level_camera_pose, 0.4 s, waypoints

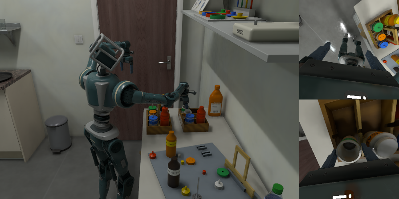R 299 884 1791, 14 99 1, 7 0 -100, 73. L -192 567 1855, 0 100 0, 71 0 -71, 110. Base. Camera 982, 0 41 91, 100 1 0
R575721698514599501507500400073 L452642714500600500571500429110 B500500500

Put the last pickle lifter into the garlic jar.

R575718698514599501507500400073
